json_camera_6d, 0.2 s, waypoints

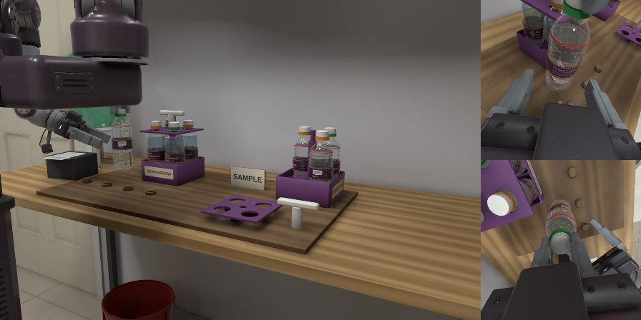R -359 -151 1143, 0 98 20, -59 16 -79, 29. L -419 -59 1158, 90 41 13, 6 19 -98, 80. Base. Camera 315, 0 -98 -20
{"right": {"position": [-0.359, -0.151, 1.143], "rotation": [0.806, 0.122, -0.579, -0.591, 0.159, -0.791], "gripper": 0.029}, "left": {"position": [-0.419, -0.059, 1.158], "rotation": [0.424, -0.893, -0.150, 0.060, 0.193, -0.979], "gripper": 0.080}, "base": [0.000, 0.000, 0.000]}

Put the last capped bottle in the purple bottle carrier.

{"right": {"position": [-0.359, -0.152, 1.142], "rotation": [0.806, 0.122, -0.579, -0.591, 0.159, -0.791], "gripper": 0.021}, "left": {"position": [-0.419, -0.059, 1.158], "rotation": [0.424, -0.893, -0.150, 0.060, 0.193, -0.979], "gripper": 0.080}, "base": [-0.004, -0.006, 0.000]}
